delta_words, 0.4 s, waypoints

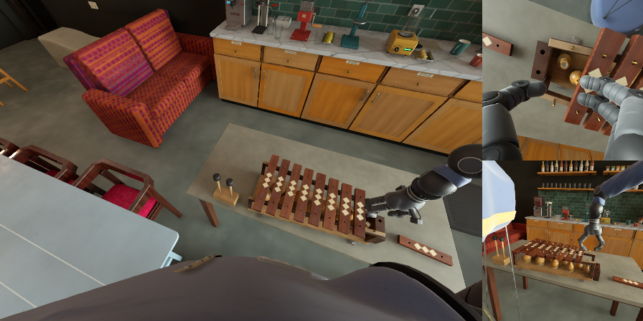R 568 736 251, 0 100 0, -99 0 14, 50, tips 0 -37 160, 15 36 162, -15 35 161. Base. Camera 929, 0 82 58, 100 1 0

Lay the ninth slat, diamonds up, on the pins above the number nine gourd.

R right 98 down 37 near 40 ccw 26 open 1t500500500i500500500m500500500 B500500500
